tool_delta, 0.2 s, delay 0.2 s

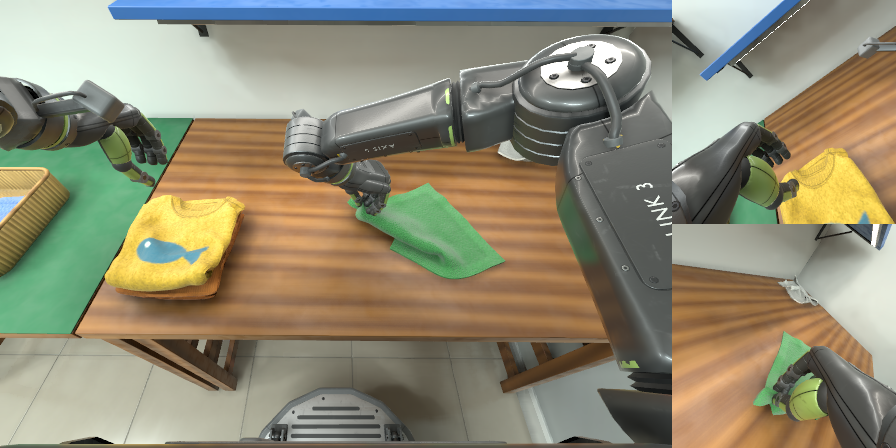R 58 439 411, 3 100 9, 93 -6 37, 0, tips 16 38 125, 22 52 126, 9 53 126, -12 47 122, -28 49 109. L -284 294 344, 5 99 11, 1 11 -99, 29, tips 15 -25 124, 21 -69 126, 4 -69 126, -12 -70 122, -28 -72 109. Base. Head 0 52. Camera 487, 0 78 62, 100 0 0

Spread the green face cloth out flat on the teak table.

R539478506500501496500t505542476i497476488m496486493r500501499l500500500 L500500500500500500501t500500500i500500500m500500500r500500500l500500500 B500500500 E501500
